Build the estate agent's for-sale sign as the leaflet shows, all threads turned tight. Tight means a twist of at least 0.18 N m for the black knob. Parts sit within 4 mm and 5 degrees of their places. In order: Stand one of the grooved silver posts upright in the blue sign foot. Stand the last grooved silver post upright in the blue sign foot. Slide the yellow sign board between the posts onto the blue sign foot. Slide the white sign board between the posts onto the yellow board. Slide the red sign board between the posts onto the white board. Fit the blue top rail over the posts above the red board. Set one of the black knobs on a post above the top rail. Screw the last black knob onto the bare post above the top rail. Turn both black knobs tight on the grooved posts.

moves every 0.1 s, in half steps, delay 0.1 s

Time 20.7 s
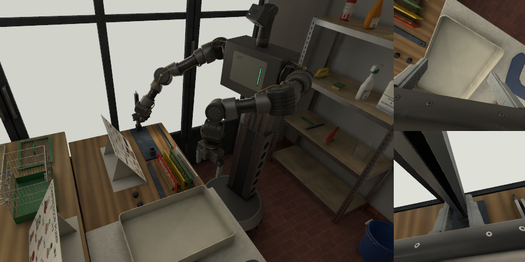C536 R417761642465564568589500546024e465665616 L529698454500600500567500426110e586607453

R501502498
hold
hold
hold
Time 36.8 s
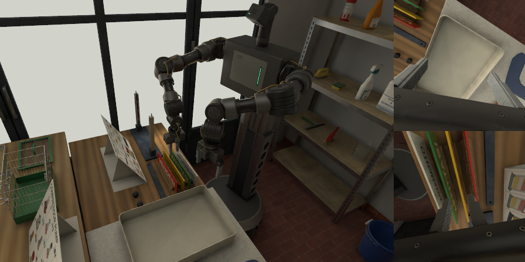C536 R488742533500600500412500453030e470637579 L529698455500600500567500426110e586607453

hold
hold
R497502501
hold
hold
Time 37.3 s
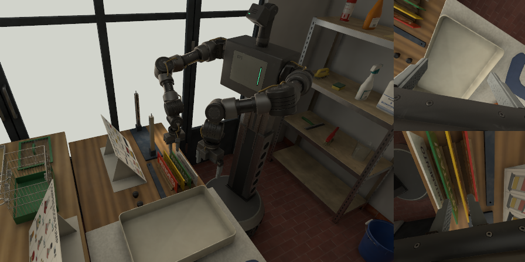C536 R488742533500600500412500453030e469637579 L529698454500600500567500426110e586607453

hold
R502522501
R502548501
R502572501
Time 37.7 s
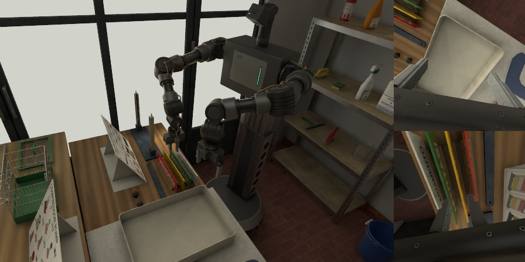C536 R488744533500600500412500453030e470638579 L529698454500600500567500426110e586607453

R501582498500500500500
R503586499
R503582499
R501572498
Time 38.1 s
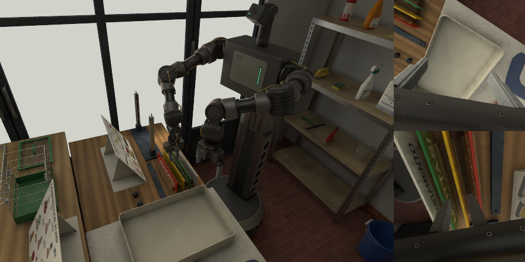C536 R488759533500600500412500453030e475649577 L529698454500600500567500426110e586607453

R500562500
R500548500
R500534500
R500518500
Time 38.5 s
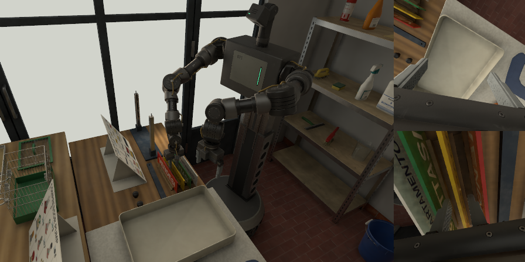C536 R488772533500600500412500453030e481659575 L529698454500600500567500426110e586607453

hold
hold
R499500502500500500470
hold
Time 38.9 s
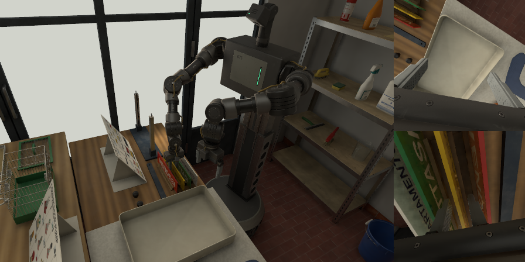C536 R488775533500600500412500453030e482661575 L529698454500600500567500426110e586607453

hold
hold
hold
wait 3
R502472501
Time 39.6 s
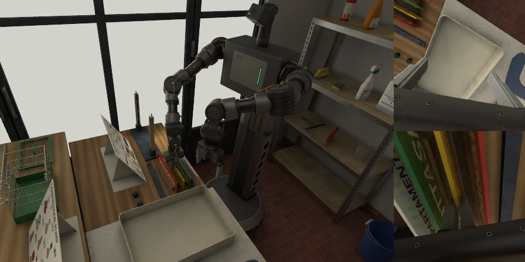C536 R488775533500600500412500453006e482661575 L529698454500600500567500426110e586607453

R502440501
R499414497
R500404500
R498396506
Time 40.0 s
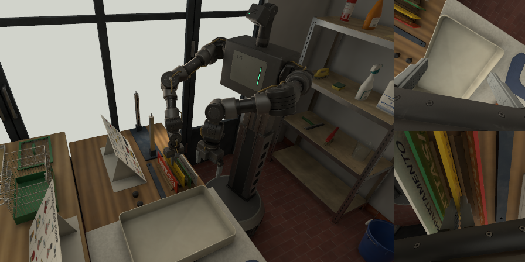C536 R488763533500600500412500453006e475650577 L529698454500600500567500426110e586607453

R492392516503500499500
R479392542504500499500
R466398569507502498500
R456404591508502496500
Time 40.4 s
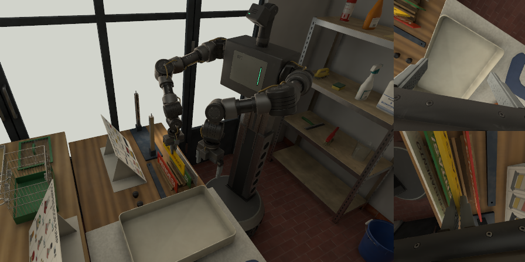C536 R486744536500600501412500453006e468639582 L529698454500600500567500426110e586607453

R453410600508502496500
R457412601508500494500
R458408598506500494500
R460402592504502493500
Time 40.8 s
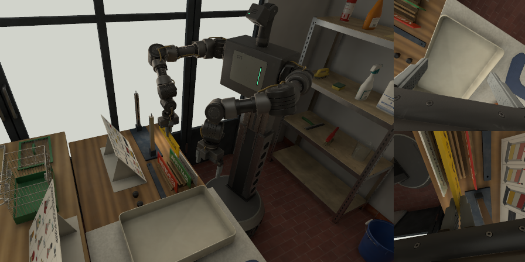C536 R477723557503600506412505454006e456621605 L529698455500600500567500426110e586607453

R459402589502502494500
R453402589502500494500
R446408589499500496500e500432610
R436414588e509428611
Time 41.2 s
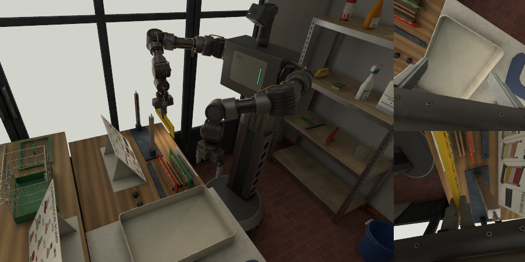C536 R468704575506600506412508454006e454608627 L529698454500600500567500426110e586607453

R426420587497500501500e515442611
R418430586497500503500e518468603
R411442586496500505500e519482598
R408454583496502507500e520490583
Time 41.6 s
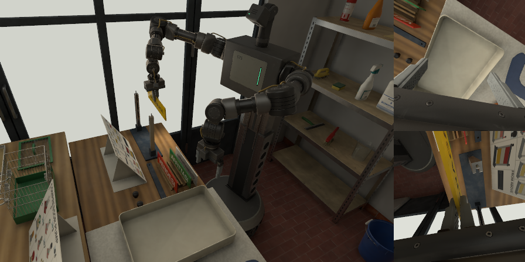C536 R453689592505600504411506454006e457599649 L529698454500600500567500426110e586607453

R410466577496502507500
R427484560497500508500
R445502543498500506500
R469518521
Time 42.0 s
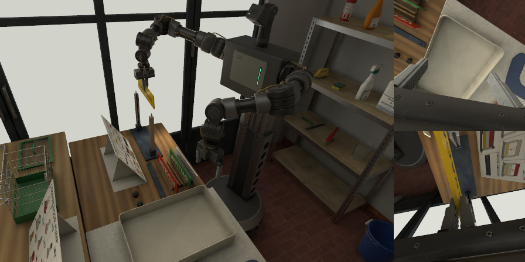C536 R438683605502600501411502454006e460599658 L529698455500600500567500426110e586607453

R487526508
R497518501
hold
hold
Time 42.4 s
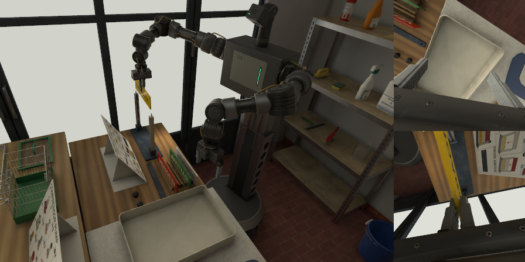C536 R434687608500600500411501454006e460602660 L529698454500600500567500426110e586607453

hold
hold
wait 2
R503498499
hold
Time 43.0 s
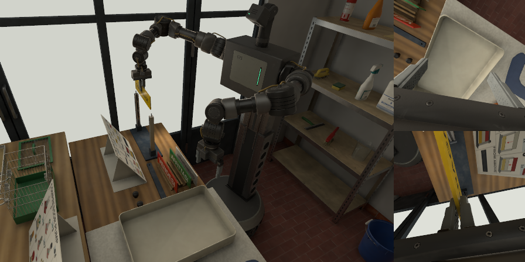C536 R434687608500600500411500454006e460602660 L529698454500600500567500426110e586607453

hold
hold
R500516500
R501532498
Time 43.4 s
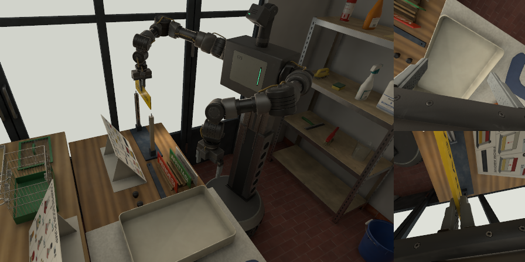C536 R434687608500600500411500454006e460602660 L529698454500600500567500426110e586607453

R501540498499500502500
R498538499
R500536500
R502534501
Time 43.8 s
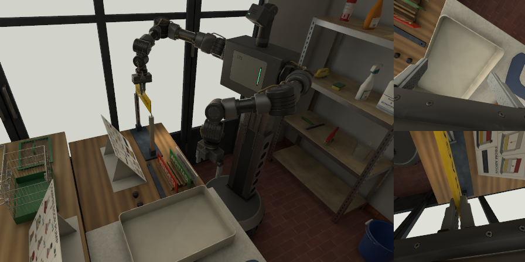C536 R434694608500600500411500454006e459605659 L529698454500600500567500426110e586607453

R502534501
R500538500
R500556500
R502576501
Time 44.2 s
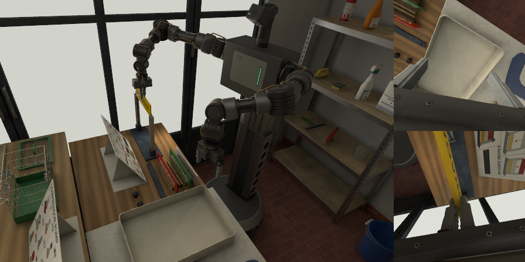C536 R434701608499600500411500454006e458608658 L529698454500600500567500426110e586607453

R502588501
R500588500
R500588500
R500586500
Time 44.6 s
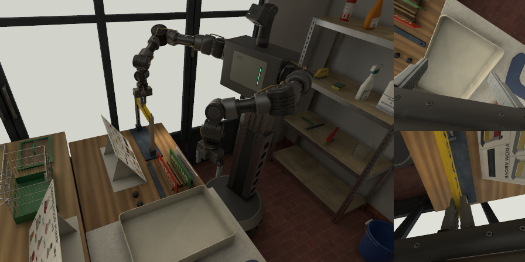C536 R434718608500600500411500454006e456616655 L529698454500600500567500426110e586607453

R500586500e498556482
R500586500e499562483
R502588501
R502586501
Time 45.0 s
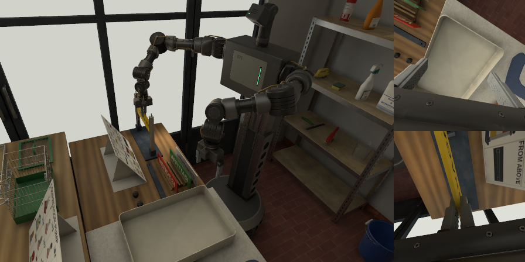C536 R434736608500600500411500454006e455627650 L529698454500600500567500426110e586607453

R500586500
R500582500
R500568500
R500550500
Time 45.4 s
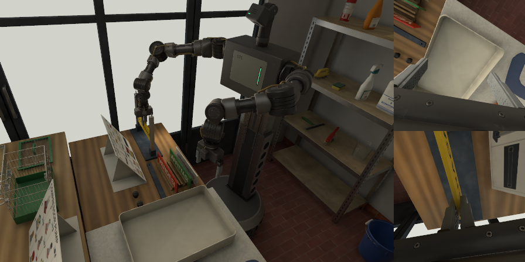C536 R434755608500600500411500454006e456641643 L529698454500600500567500426110e586607453

R500532500
R502522501
R502512501
hold
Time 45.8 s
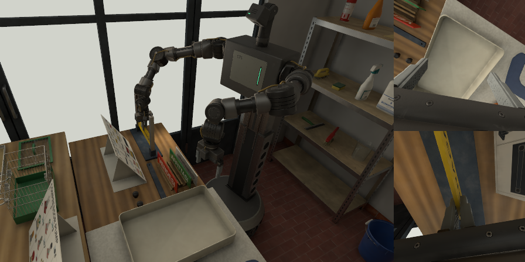C536 R434761608500600500411500454006e457644641 L529698454500600500567500426110e586607453

hold
hold
R500502500500500500524
R500500500
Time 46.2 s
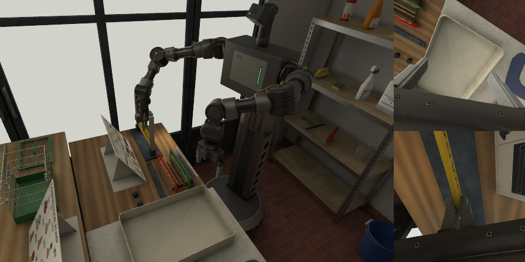C536 R434762608499600500411499454006e457644641 L529698454500600500567500426110e586607453

hold
hold
hold
R500498500
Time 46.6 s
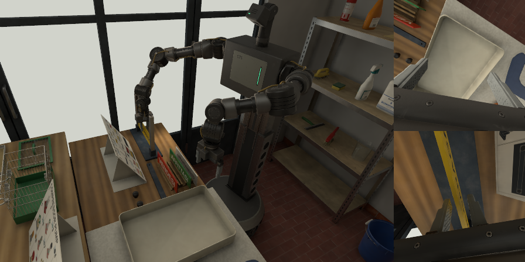C536 R434762608499600500411499454030e457645641 L529698454500600500567500426110e586607453

hold
hold
hold
R500472500
R500444500
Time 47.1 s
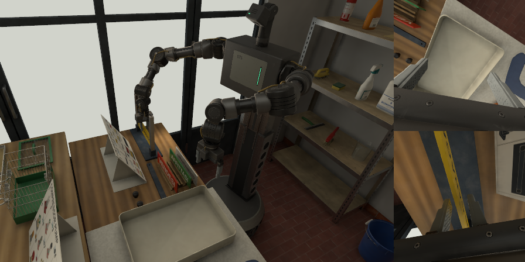C536 R434760608499600500411499454030e457643642 L529698454500600500567500426110e586607453

R504430501
R511436504498500499500
R527446507495500502500
R552456509494498506500
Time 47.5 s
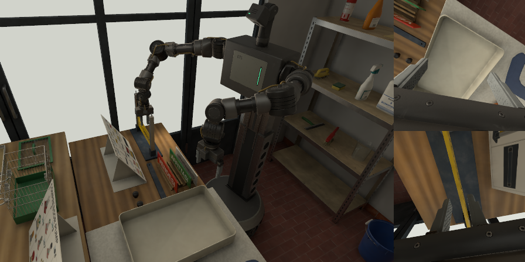C536 R436747608499600498411498454030e456635650 L529698454500600500567500426110e586607453

R585464504491496508500
R611468489489496509500
R621476461e501496509
R618484434497498503500e486506455
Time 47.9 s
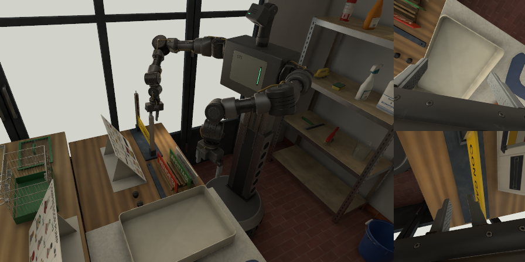C536 R456741607493599492412490453030e458632660 L529698455500600500567500426110e586607453

R607490410503498499500e475512401
R596492398505498498500e477518370
R587494388506500496500e482514348
R582494389506500494500
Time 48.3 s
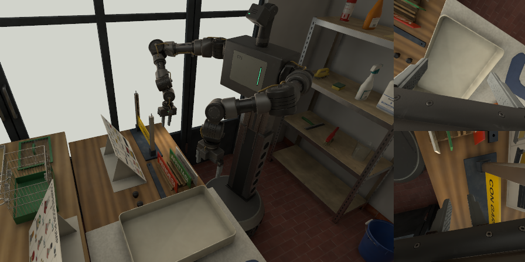C536 R475739587494600494413492452030e454635636 L529698454500600500567500426110e586607453

R581492386506500494500
R581492388506500494500
R579494387506502496500
R577496387504502495500
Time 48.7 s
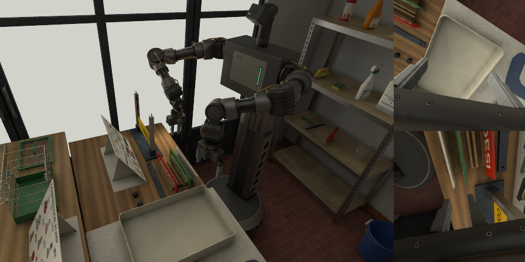C536 R490738567497600498412497452030e456637612 L529698455500600500567500426110e586607453

R575500391503502497500e550510371
R568508405e552512391
R552520429501500498500e546518421
R532528456
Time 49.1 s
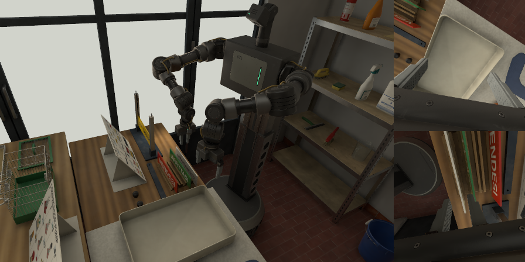C536 R504739547499600500412499453030e466640586 L529698454500600500567500426110e586607453

R513522481
hold
hold
hold
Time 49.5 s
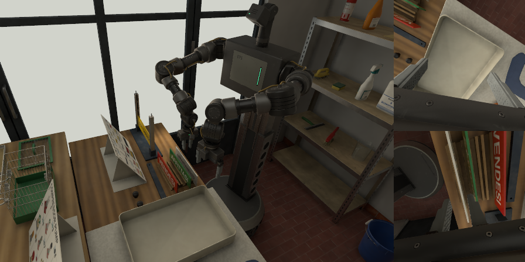C536 R507742543500600500412500453030e470643580 L529698454500600500567500426110e586607453

hold
R502522501
R500548500
R499572502
